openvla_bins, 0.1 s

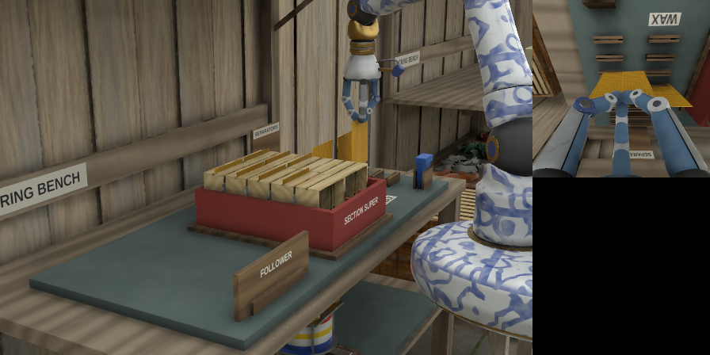R 226 -145 1722, 2 96 29, -88 15 -44, 0, tips 0 -6 147, 7 3 146, -8 5 147. Base. Camera 1373, -1 -96 -27

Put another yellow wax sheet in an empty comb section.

122 124 111 128 128 129 0 128 128 128 128 128 128 128 128 128 128 128 128
